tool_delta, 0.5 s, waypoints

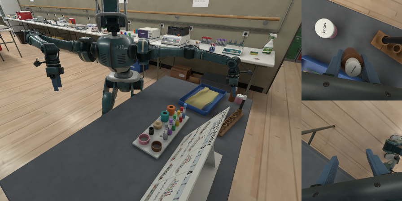R -535 420 779, -1 98 -18, -26 17 95, 60. L 558 497 860, 25 96 -13, -48 1 -88, 37. Base. Camera 1333, 1 55 84, 100 -1 0

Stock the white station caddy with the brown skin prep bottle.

R500500500 L470573412493500520498 B500500500
